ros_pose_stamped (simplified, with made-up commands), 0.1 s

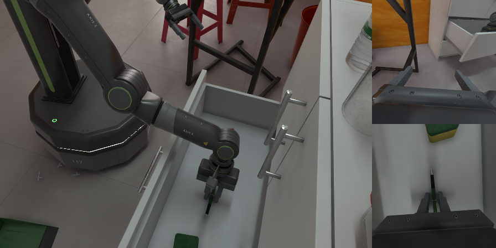R 554 -439 15, -5 -26 -96, -98 19 0, 22. L 402 250 141, 72 -51 -46, -56 -83 4, 110. Camera 489 -826 800, -5 64 -76, 99 13 5
right_pose: {position: {x: 0.5535, y: -0.4392, z: 0.0150}, orientation: {x: 0.630, y: -0.765, z: 0.084, w: 0.103}}
right_gripper: {position: 0.0215}
left_pose: {position: {x: 0.4018, y: 0.2501, z: 0.1413}, orientation: {x: 0.821, y: -0.240, z: 0.490, w: 0.167}}
left_gripper: {position: 0.1100}

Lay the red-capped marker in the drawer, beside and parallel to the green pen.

right_pose: {position: {x: 0.5557, y: -0.4333, z: 0.0290}, orientation: {x: 0.611, y: -0.781, z: 0.080, w: 0.101}}
left_pose: {position: {x: 0.4020, y: 0.2501, z: 0.1411}, orientation: {x: 0.821, y: -0.241, z: 0.490, w: 0.167}}
